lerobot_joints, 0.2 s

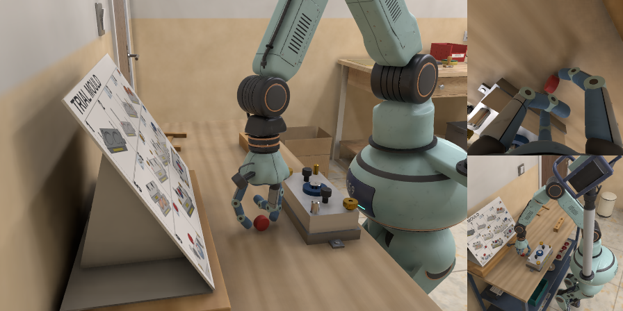R joints -26 27 115 3 30 96, 375 215 26, -3 9 -100, 28 -96 -9, 48, tips 0 29 102, 29 17 147, -29 16 146. Torso joints 270. Base. Camera 562 871 428, -17 -92 -36, -98 18 0
{"j1.pos": -25.6, "j2.pos": 26.8, "j3.pos": 114.9, "j4.pos": 3.3, "j5.pos": 30.2, "j6.pos": 96.3, "grip.pos": 34, "thumb_x.pos": 0.0, "thumb_y.pos": 28.8, "thumb_z.pos": 102.3, "index_x.pos": 29.2, "index_y.pos": 16.7, "index_z.pos": 147.2, "middle_x.pos": -29.1, "middle_y.pos": 16.4, "middle_z.pos": 146.4, "t1.pos": 269.8, "forward.pos": 0.0, "left.pos": 0.0, "turn_left.pos": 0.0}

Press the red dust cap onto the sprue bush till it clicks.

{"j1.pos": -31.0, "j2.pos": 28.1, "j3.pos": 113.3, "j4.pos": -15.5, "j5.pos": 33.7, "j6.pos": 118.1, "grip.pos": 34, "thumb_x.pos": 0.0, "thumb_y.pos": 28.6, "thumb_z.pos": 102.1, "index_x.pos": 28.9, "index_y.pos": 16.6, "index_z.pos": 147.2, "middle_x.pos": -29.1, "middle_y.pos": 16.5, "middle_z.pos": 146.3, "t1.pos": 269.8, "forward.pos": 0.0, "left.pos": -0.1, "turn_left.pos": 0.0}
